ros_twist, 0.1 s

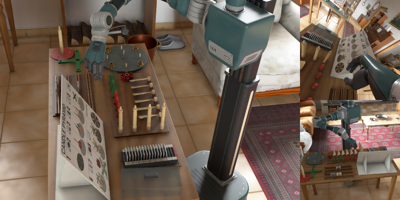R 496 -263 223, 5 5 -100, 70 71 7, 20, tips 16 29 124, 24 64 125, 7 64 125, -10 40 66, -21 39 59. Base. Camera 1134 878 1155, -48 -61 -63, -81 59 5

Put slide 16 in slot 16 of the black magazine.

twist: {linear: {x: 0.103, y: -0.223, z: -0.075}, angular: {x: 0.01, y: 0.01, z: -1.22}}
gripper: {position: 0.021}
thumb: {thumb_x: 0.000, thumb_y: 0.000, thumb_z: 0.000}
index: {index_x: 0.000, index_y: 0.000, index_z: 0.000}
middle: {middle_x: 0.000, middle_y: 0.000, middle_z: 0.000}
ring: {ring_x: 0.000, ring_y: 0.000, ring_z: 0.000}
little: {little_x: 0.000, little_y: 0.000, little_z: 0.000}
cmd_vel: {linear: {x: 0.000, y: 0.000}, angular: {z: 0.00}}
